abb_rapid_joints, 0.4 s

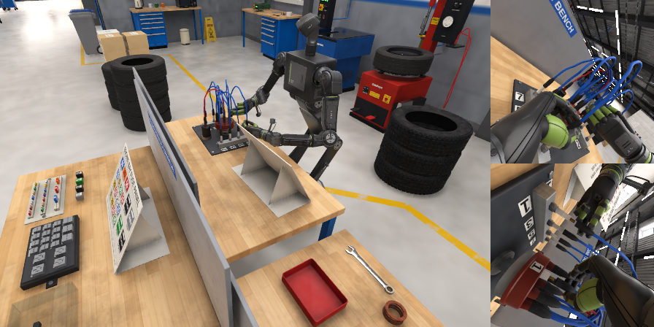R joints 15 27 -48 125 -35 -50 -26, 497 -92 998, 92 -38 -10, 39 92 3, 9, tips 15 34 124, 24 59 126, 7 57 125, -10 43 56, -22 42 51. L joints 12 28 -26 96 118 -37 3, 455 31 965, -17 -99 1, -98 17 -4, 9, tips 15 -34 124, 24 -58 125, 6 -60 125, -10 -43 56, -22 -42 51. Torso joints 457. Base. Camera 1115 1296 1708, -37 -72 -59, -89 46 0
T_ROB_R: MoveAbsJ [14.7,27.2,-47.9,124.7,-35.1,-50.2,-26.3], vmax, fine, tool0;
T_ROB_R: g_MoveTo 8.8;
T_ROB_R: Set_thumb [15.0,34.2,124.3];
T_ROB_R: Set_index [24.3,59.0,125.9];
T_ROB_R: Set_middle [6.9,57.2,125.1];
T_ROB_R: Set_ring [-10.4,43.2,55.7];
T_ROB_R: Set_little [-22.1,41.7,50.7];
T_ROB_L: MoveAbsJ [12.1,27.9,-26.3,95.8,117.8,-37.0,2.6], vmax, fine, tool0;
T_ROB_L: g_MoveTo 9.4;
T_ROB_L: Set_thumb [15.0,-34.4,124.1];
T_ROB_L: Set_index [24.0,-58.0,125.1];
T_ROB_L: Set_middle [5.9,-59.7,125.3];
T_ROB_L: Set_ring [-10.4,-43.3,55.6];
T_ROB_L: Set_little [-22.1,-42.0,51.1];
Set_torso [457.3];
Set_base [0.0,0.0,0.0];

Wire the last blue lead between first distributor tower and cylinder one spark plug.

T_ROB_R: MoveAbsJ [14.4,27.2,-47.9,124.1,-35.2,-49.8,-26.1], vmax, fine, tool0;
T_ROB_R: g_MoveTo 0.0;
T_ROB_R: Set_thumb [17.4,54.5,116.8];
T_ROB_R: Set_index [22.0,47.9,122.1];
T_ROB_R: Set_middle [5.5,49.2,121.6];
T_ROB_R: Set_ring [-10.6,43.5,55.6];
T_ROB_R: Set_little [-21.3,40.8,51.1];
T_ROB_L: MoveAbsJ [11.8,27.2,-26.0,94.9,118.1,-37.5,1.4], vmax, fine, tool0;
T_ROB_L: g_MoveTo 0.0;
T_ROB_L: Set_thumb [16.6,-53.4,117.1];
T_ROB_L: Set_index [21.6,-48.4,121.4];
T_ROB_L: Set_middle [5.7,-50.7,121.3];
T_ROB_L: Set_ring [-10.2,-42.7,55.7];
T_ROB_L: Set_little [-21.7,-42.0,51.2];
Set_base [0.1,0.0,0.0];
